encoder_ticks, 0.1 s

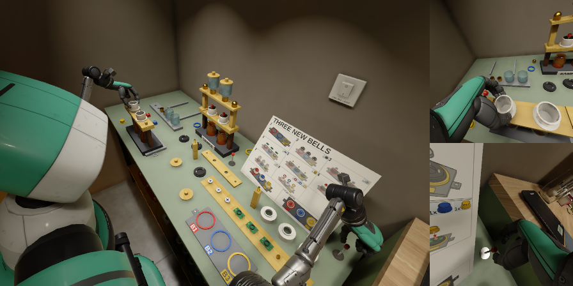R joints 83 30 -42 51 17 -89 63, 721 -413 853, 0 0 -100, 50 -87 0, 28, tips 15 25 124, 24 69 125, 6 68 126, -10 40 66, -21 39 60. L joints 19 54 54 95 61 -100 12, 422 604 962, 19 -32 -93, -87 -50 0, 37, tips 16 -18 124, 24 -71 125, 6 -70 125, -10 -43 56, -22 -42 51. Torso joints 150. Base. Camera 201 -364 1443, 49 61 -62, 80 -60 4
2997,2390,1576,2628,2243,1032,2769,28,15,25,124,24,69,125,6,68,126,-10,40,66,-21,39,60,2262,2664,2661,3132,2738,908,2186,37,16,-18,124,24,-71,125,6,-70,125,-10,-43,56,-22,-42,51,150,0,0,2048

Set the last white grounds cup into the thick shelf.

2997,2390,1576,2628,2243,1032,2769,28,15,26,125,24,68,126,6,68,126,-10,40,66,-21,39,60,2258,2656,2662,3134,2735,912,2183,22,15,-30,122,24,-67,125,6,-63,122,-10,-44,56,-21,-42,51,150,0,0,2048
